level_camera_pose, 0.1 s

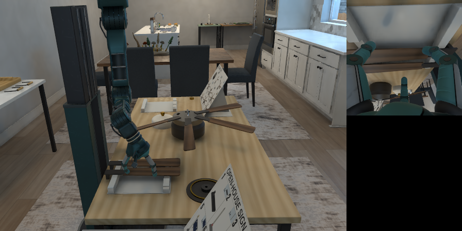R -164 643 1047, -4 94 35, -84 -23 50, 118, tips 0 -77 153, 47 27 155, -61 35 156. Base. Camera 723, -1 37 93, 100 3 0
R459661512496594535416477550118t500500500i500500500m500500500 B500500500

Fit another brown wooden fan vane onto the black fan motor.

R459661512496594535416478550116i517510498m520488502
